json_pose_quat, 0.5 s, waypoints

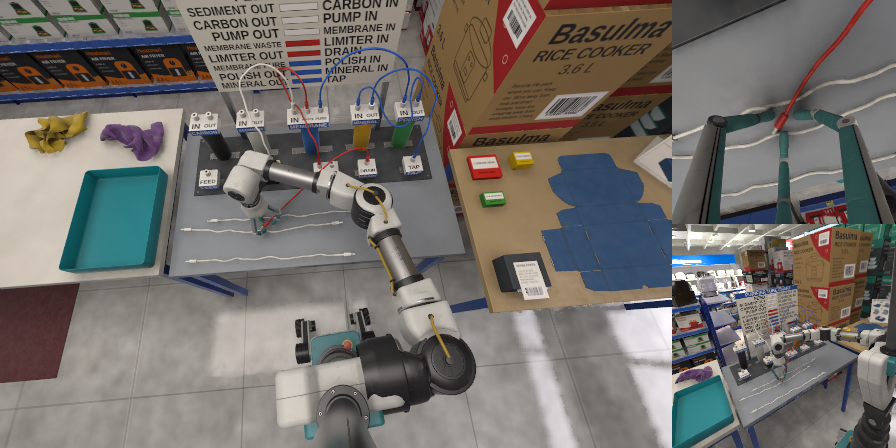R 562 184 774, -1 0 -100, -81 -59 1, 31, tips 0 -22 200, 20 11 200, -18 11 198. Base. Camera 155 -12 1739, 35 -6 -93, -16 -99 0
{"arm": {"position": [0.562, 0.184, 0.774], "rotation": [0.002, 0.892, -0.451, -0.004], "gripper": 0.031, "thumb": [0.000, -0.022, 0.200], "index": [0.020, 0.011, 0.200], "middle": [-0.018, 0.011, 0.198]}, "base": [0.000, 0.000, 0.000]}

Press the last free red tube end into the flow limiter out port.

{"arm": {"position": [0.553, 0.193, 0.800], "rotation": [0.001, 0.890, -0.455, -0.001], "gripper": 0.033, "index": [0.019, 0.011, 0.200], "middle": [-0.021, 0.012, 0.202]}}
